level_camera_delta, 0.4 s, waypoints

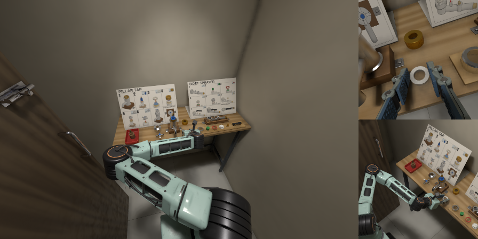R 57 645 595, -12 60 79, 99 1 14, 37. Base. Camera 671, 0 67 75, 100 0 0

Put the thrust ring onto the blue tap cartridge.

R500480500499501500464 B500500500
